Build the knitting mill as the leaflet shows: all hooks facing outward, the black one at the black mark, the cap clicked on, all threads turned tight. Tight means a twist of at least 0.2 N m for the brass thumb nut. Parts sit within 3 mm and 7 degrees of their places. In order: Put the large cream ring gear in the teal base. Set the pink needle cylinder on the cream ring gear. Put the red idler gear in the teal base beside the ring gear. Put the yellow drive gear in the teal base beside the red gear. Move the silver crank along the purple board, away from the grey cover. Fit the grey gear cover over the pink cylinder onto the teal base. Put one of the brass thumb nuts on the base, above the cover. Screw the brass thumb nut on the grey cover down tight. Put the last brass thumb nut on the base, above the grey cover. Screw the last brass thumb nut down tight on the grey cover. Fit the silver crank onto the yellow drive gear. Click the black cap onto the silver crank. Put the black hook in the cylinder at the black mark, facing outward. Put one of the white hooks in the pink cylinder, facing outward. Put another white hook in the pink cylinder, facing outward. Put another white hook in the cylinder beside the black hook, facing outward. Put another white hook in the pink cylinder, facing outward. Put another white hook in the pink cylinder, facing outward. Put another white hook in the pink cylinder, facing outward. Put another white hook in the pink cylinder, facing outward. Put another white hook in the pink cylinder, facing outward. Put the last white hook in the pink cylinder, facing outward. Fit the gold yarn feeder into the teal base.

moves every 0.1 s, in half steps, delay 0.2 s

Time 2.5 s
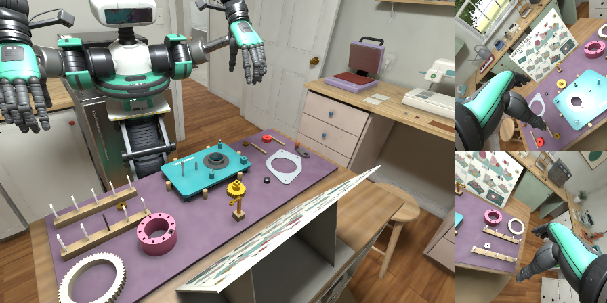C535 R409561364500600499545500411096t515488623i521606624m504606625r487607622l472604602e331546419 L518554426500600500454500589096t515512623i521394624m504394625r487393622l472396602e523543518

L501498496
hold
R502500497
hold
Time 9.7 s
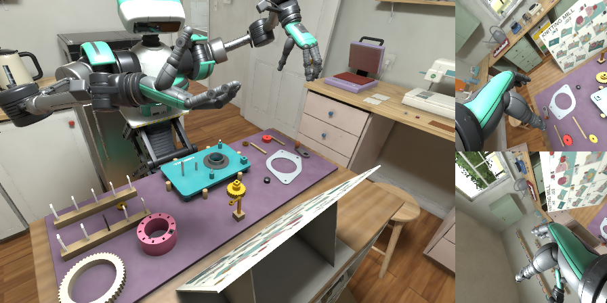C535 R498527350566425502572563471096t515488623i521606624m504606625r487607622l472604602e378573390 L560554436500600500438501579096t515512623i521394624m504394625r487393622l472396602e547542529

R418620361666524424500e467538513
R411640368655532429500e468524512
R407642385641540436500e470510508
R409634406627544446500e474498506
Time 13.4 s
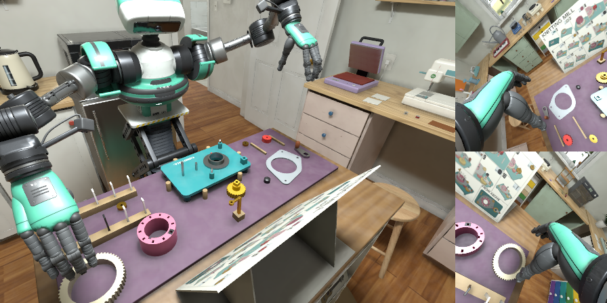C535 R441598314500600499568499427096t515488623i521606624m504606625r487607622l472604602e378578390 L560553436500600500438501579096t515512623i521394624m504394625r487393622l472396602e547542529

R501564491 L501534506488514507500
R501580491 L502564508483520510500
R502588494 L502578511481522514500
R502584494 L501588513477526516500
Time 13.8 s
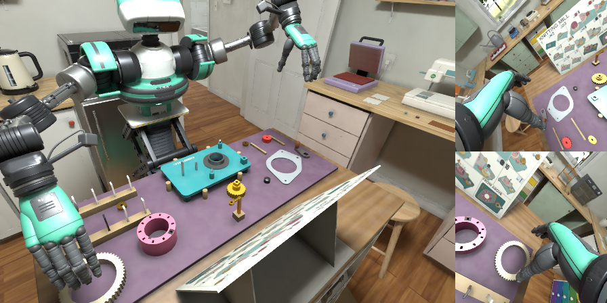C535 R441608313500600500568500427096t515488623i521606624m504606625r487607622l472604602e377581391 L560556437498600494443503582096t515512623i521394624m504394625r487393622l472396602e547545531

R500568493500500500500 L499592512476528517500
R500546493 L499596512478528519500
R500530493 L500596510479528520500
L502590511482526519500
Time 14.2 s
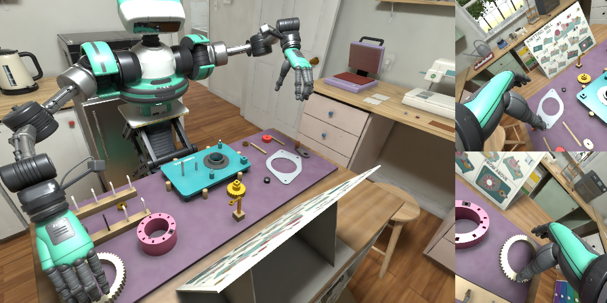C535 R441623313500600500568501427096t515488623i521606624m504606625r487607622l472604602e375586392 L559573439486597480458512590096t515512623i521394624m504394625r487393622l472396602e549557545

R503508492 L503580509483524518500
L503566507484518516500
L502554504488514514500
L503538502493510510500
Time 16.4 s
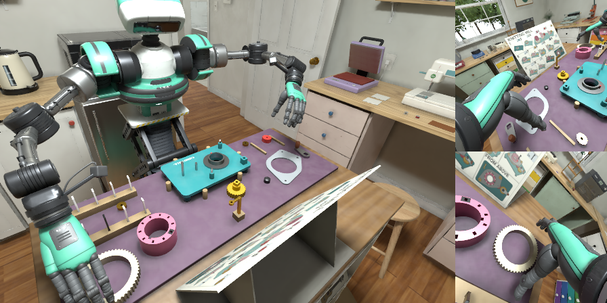C535 R441626314500600500568500427096t515467609i521627610m504627612r487626609l471619591e375588393 L558596442464588471478522595096t515512623i521394624m504394625r487393622l472396602e548569555

R525518505501502503500t500507504i500493504m500497501
R519512501t500501501i500499500m500499500
Rt500505503i500497502m500497502
Rt500497499i500503499m500500501
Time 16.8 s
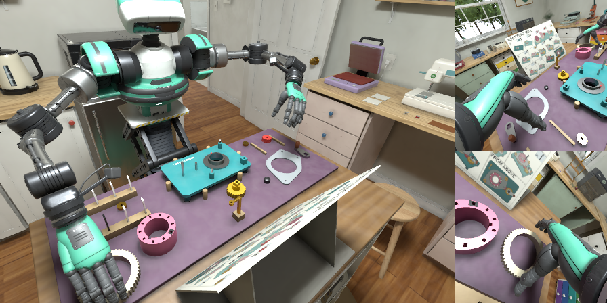C535 R446628316498600501568502426096t515472613i521621614m504624614r487624611l472618592e377589392 L558596442464588471478522595096t515512623i521394624m504394625r487393622l472396602e548569555

Rt500501501i500499501m500499501
Rt500497498i500502499m500501499
hold
hold
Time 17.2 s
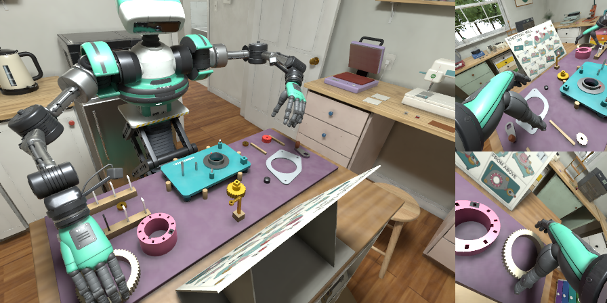C535 R446629316498600501568502426096t515471613i521622614m504623614r487624611l472618591e378589392 L558596442464588471478522595096t515512623i521394624m504394625r487393622l472396602e548569555

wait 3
R502508494
R502516494
R503524492500502500500
R503526492
R503522495
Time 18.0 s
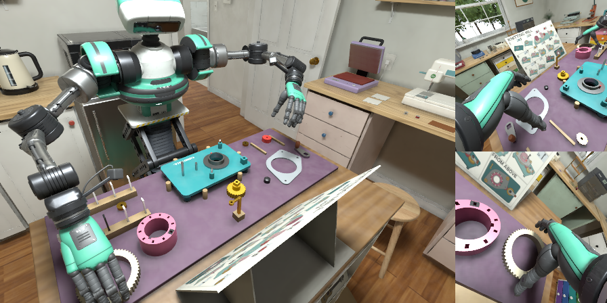C535 R446630316498600501568502426096t515470612i521623613m504623614r487624611l471618591e377589393 L558596442464588471478522595096t515512623i521394624m504394625r487393622l472396602e548569555

R502516494
hold
hold
hold
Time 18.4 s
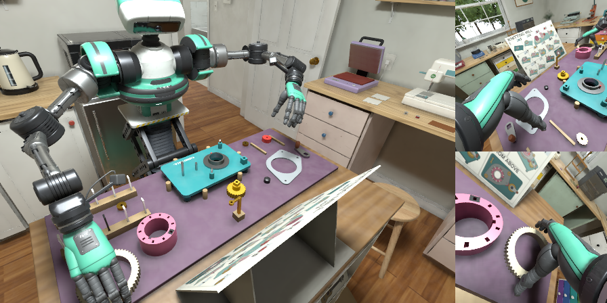C535 R447633316498600501567502426096t515470612i521623613m504623614r487624611l471619591e378591393 L558596442464588471478522595096t515512623i521394624m504394625r487393622l472396602e548569555

Rt500504503i500494505m500495504r500493505l500494505
Rt500508506i500488508m500489508r500487508l500489509
Rt500510507i500486509m500488509r500487508l500488509
Rt500509505i500492504m500488507l500496503
Rt500503502i500499500m500495503r500496503l500499501
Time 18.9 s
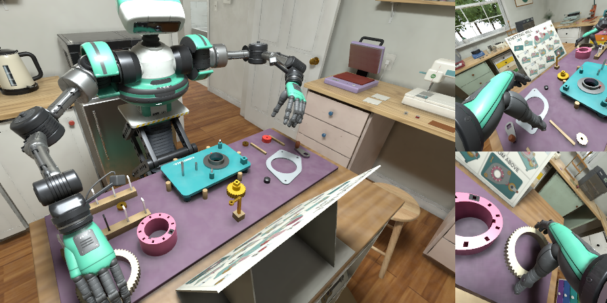C535 R446634316498600501567502426096t515474615i521618617m504619618r487618615l472612597e378591393 L558596442464588471478522595096t515512623i521394624m504394625r487393622l472396602e548569555

Rt500497497i500494502m500499499r500495502l499500500
Rt500504501i500490504m500497500l500499501
Rt500513504i500487505m500495500
Rt500517506m500494501
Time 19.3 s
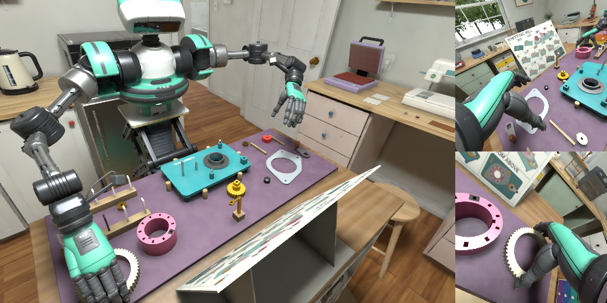C535 R447634316498600501567502426096t515476618i521613620m504612623r488609621l472605602e378591393 L558596442464588471478522595096t515512623i521394624m504394625r487393622l472396602e548569555

Rt500518505i499486505m500492502r500495501l500499501
Rt499516504r500498501l500499501
Ri499483506m500490503
Rt496513503r501497501
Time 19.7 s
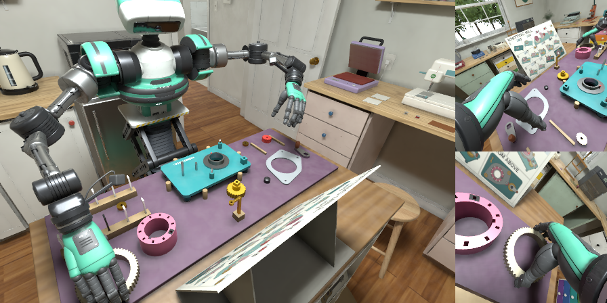C535 R446633316498600501567502426096t517480619i522612621m504612622r487608621l472603603e378591393 L557596442464588471478523595096t515512623i521394624m504394625r487393622l472396602e548569555

R503504492
R505496493m501490502r501495501
R505484493
R508462498e463472501
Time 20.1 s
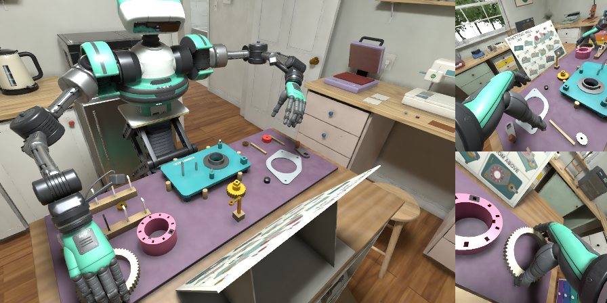C535 R446633316498600501567502426096t517480619i521613621m503612623r487608621l473601604e378591393 L558596442464588471478523595096t515512623i521394624m504394625r487393622l472396602e548569555

R510444507e461468500
R517430521t495513503r501496501
R525426534
R536438557500498500500
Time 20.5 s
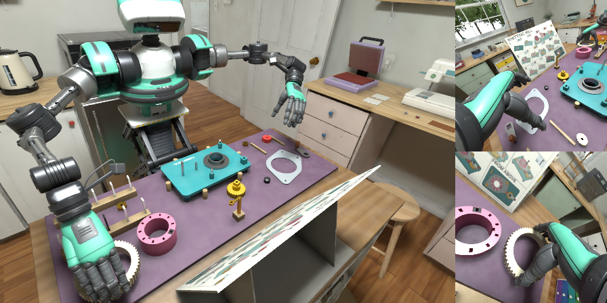C535 R448625318498600501567502426096t516480619i522613621m504612623r487608621l473601604e377587392 L558596442464588471478522595096t515512623i521394624m504394625r487393622l472396602e548569555

R546460578
R554476591
R555478593503498499500
R555482593
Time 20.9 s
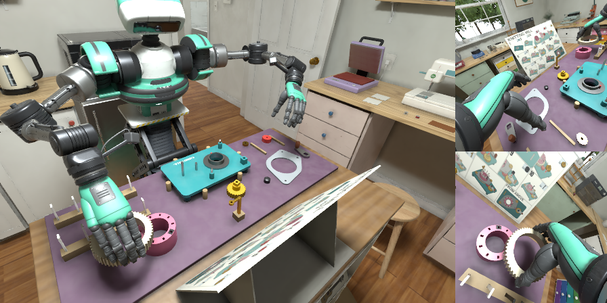C535 R455613331498600500567501426096t515480619i522613621m504612623r487608621l473601604e374585392 L558596442464588471478522595096t515512623i521394624m504394625r487393622l472396602e548569555

R555484593
R556486594e496490499
R555488596502498501500
R555488596
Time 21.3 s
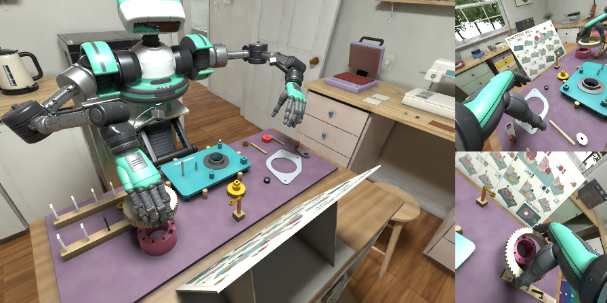C535 R466609350498600501568502426096t515480619i522613621m504612623r487608621l473601604e375586392 L558596442464588471478522595096t515512623i521394624m504394625r487393622l472396602e548569555

R554488595
R556488594
R556490594501498498500
R556494594
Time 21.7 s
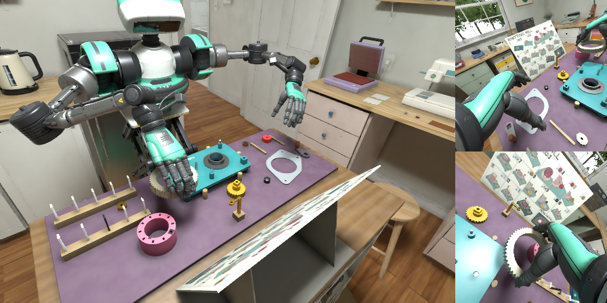C535 R476606370498600501568502427096t515480619i522613621m504612623r487608621l473601604e381586391 L558596442464588471478522595096t515512623i521394624m504394625r487393622l472396602e548568555

R555496596502498501500t497512502i498483505m501490501r501495502e551494496
R555502596502498501500e559494499
R555508596e563498504
R554520595500498500500t497512503r501493502e564506510
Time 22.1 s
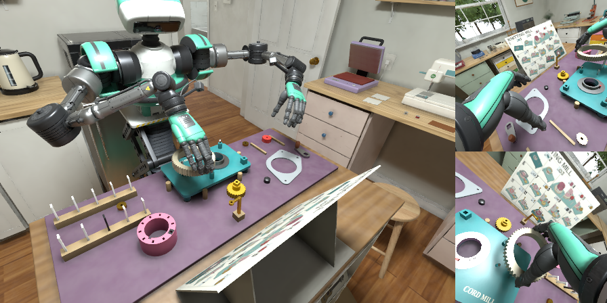C535 R487605390498600501569502427096t515480619i522612621m504611623r488608621l473601604e392587391 L558596442464588471478522595096t515512623i521394624m504394625r487393622l472396602e548568555

R550532590e561510513
R543544575502498501500e550514512
R534550557
R521548534
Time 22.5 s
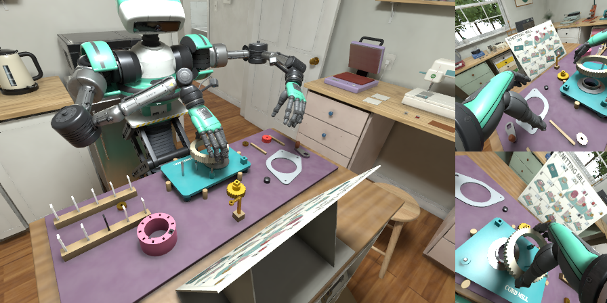C535 R497609409498600500569501428096t515479619i521611622m504611623r488607622l473601604e406588393 L558596442464588471478522595096t515512623i521394624m504394625r487393622l472396602e548568555

R510544517
R502532504
R502524501
R502512497
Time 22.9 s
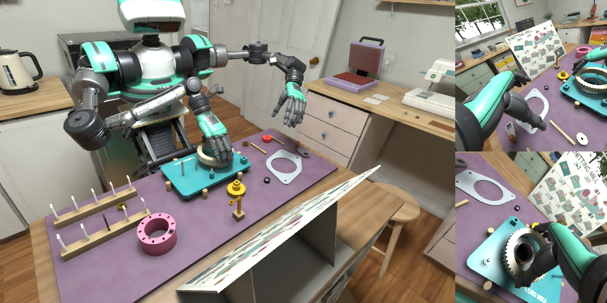C535 R500618415498600501570502428096t515479619i521611622m504611623r488607622l473601604e411592395 L558596442464588471478522595096t515512623i521394624m504394625r487393622l472396602e548569555

R504508498
hold
hold
hold
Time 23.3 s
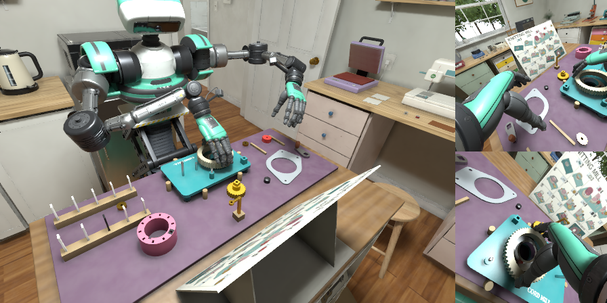C535 R500620415498600501570502428096t515479619i521611622m504611623r488607622l473601604e410594395 L558596442464588471478522595096t515512623i521394624m504394625r487393622l472396602e548569555

hold
hold
R503504499
hold
R502502501
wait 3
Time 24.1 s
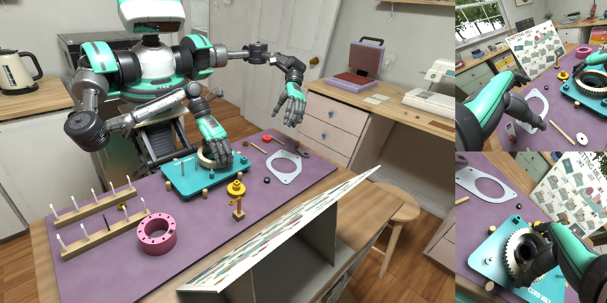C535 R500620416498600501570502428096t515479619i521611622m504611623r488607622l473601604e411594395 L558596442464588471478522595096t515512623i521394624m504394625r487393622l472396602e548569555

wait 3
R505504496
R506506495499498497500
R508506496
R506508495
R505510496
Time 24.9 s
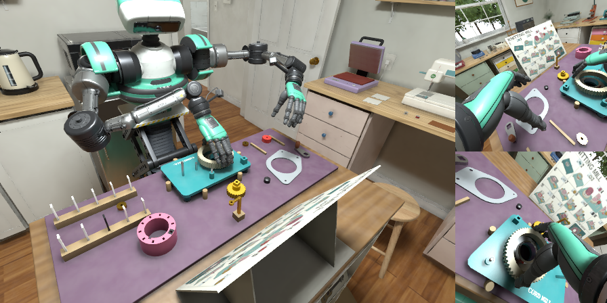C535 R501620415498600500570502429096t515479619i521611622m504611623r488607622l473601604e410594395 L558596442464588471478522595096t515512623i521394624m504394625r487393622l472396602e548569555

R504514498
R503512499
R501508498
R501506498
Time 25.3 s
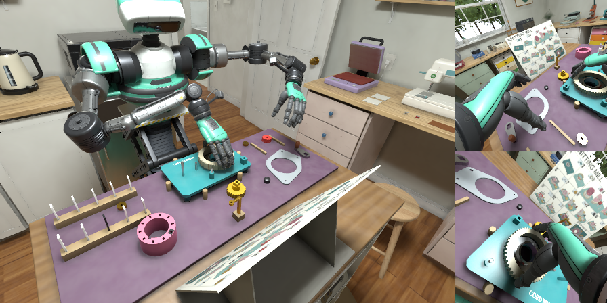C535 R501622415499600500571501429096t515479619i521611622m504611623r488607622l473601604e410595395 L558596442464588471478522595096t515512623i521394624m504394625r487393622l472396602e548569555

R502506497500498500500t496512503i498485505m501491502r502494502
R504508498
R504508498
R503506499
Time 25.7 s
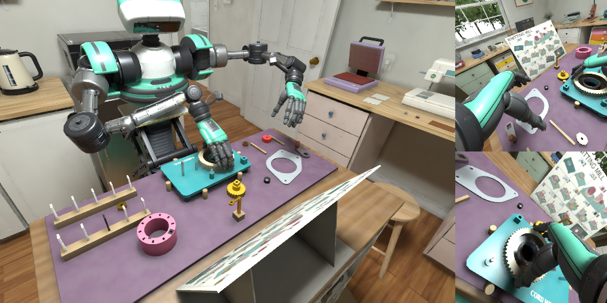C535 R501623415499600500571501429096t515479619i521612622m504611623r488607622l473601604e410595395 L558596442464588471478522595096t515512623i521394624m504394625r487393622l472396602e548569555

hold
hold
R501504498
R501506498
hold
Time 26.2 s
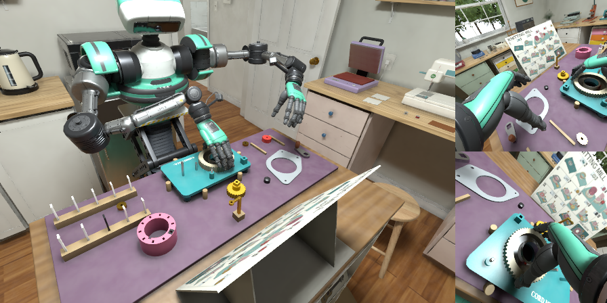C535 R501624415499600500571501430096t515479619i521612622m504611624r488607622l473601604e409596396 L558596442464588471478522595096t515512623i521394624m504394625r487393622l472396602e548569555

hold
R504506498t500507502i499493503m501496501r501497501l500501500
Rt500499500i500499500m500499500r500499500
Rt500499499i500500499m500501499r500501499
Rt499498499i500501499m500502499r500502499l500501499
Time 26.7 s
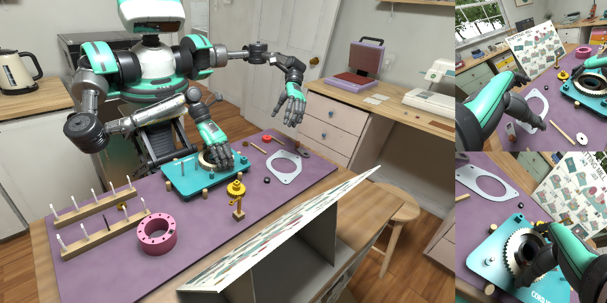C535 R501624415499600500571501430096t516479619i521613621m504611624r488607622l473601604e409596396 L558596442464588471478523595096t515512623i521394624m504394625r487393622l472396602e548569555

Rt499499498i500504497m500503498r500503499l500502499
Rt499498499i500503498m500503498r500504498
Rt500495495i500510492m500508494r500508495l500509494
Rt497495495i500510491r500507495l500513490
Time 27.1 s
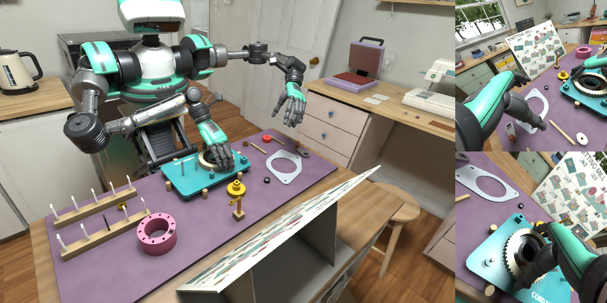C535 R501624415500600500571500430096t515475617i521614621m504613622r488610621l472603603e409596396 L558596442464588471478522595096t515512623i521394624m504394625r487393622l472396602e548569555

Rt499499498i500510491m500505496r500508494
Rt500503501i500500499m500501499
Rt502502502l499504497
Rt501502501l499503497
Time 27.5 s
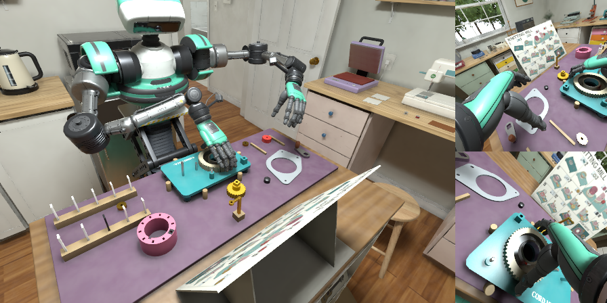C535 R501625415499600500571501430096t513471613i521624612m504620617r488618615l473613596e409596396 L558596442464588471478522595096t515512623i521394624m504394625r487393622l472396602e548569555

Ri500498502
Ri500499501
hold
R501500498t500501501i500498501m500498501r500499501l500499501
